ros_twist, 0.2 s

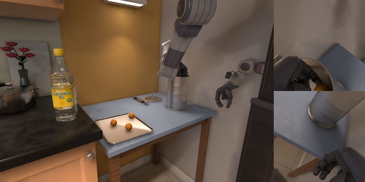R 258 -105 107, -16 -5 -99, 95 26 -17, 25, tips 15 26 124, 23 67 125, 6 67 125, -10 40 66, -21 39 59. L 502 44 207, -22 15 -96, -17 97 19, 18, tips 16 -23 125, 15 -67 125, 7 -44 66, -10 -42 59, -22 -41 54. Base. Camera -450 499 403, 95 -16 -26, -17 -99 0

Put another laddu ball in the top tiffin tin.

right_twist: {linear: {x: 0.000, y: 0.000, z: 0.000}, angular: {x: 0.00, y: 0.00, z: 0.00}}
right_gripper: {position: 0.025}
right_thumb: {thumb_x: 0.000, thumb_y: 0.000, thumb_z: 0.000}
right_index: {index_x: 0.000, index_y: 0.000, index_z: 0.000}
right_middle: {middle_x: 0.000, middle_y: 0.000, middle_z: 0.000}
right_ring: {ring_x: 0.000, ring_y: 0.000, ring_z: 0.000}
right_little: {little_x: 0.000, little_y: 0.000, little_z: 0.000}
left_twist: {linear: {x: 0.000, y: 0.000, z: -0.028}, angular: {x: 0.00, y: 0.00, z: 0.00}}
left_gripper: {position: 0.003}
left_thumb: {thumb_x: 0.000, thumb_y: 0.000, thumb_z: 0.000}
left_index: {index_x: 0.000, index_y: 0.000, index_z: 0.000}
left_middle: {middle_x: 0.000, middle_y: 0.000, middle_z: 0.000}
left_ring: {ring_x: 0.000, ring_y: 0.000, ring_z: 0.000}
left_little: {little_x: 0.000, little_y: 0.000, little_z: 0.000}
cmd_vel: {linear: {x: 0.000, y: 0.000}, angular: {z: 0.00}}
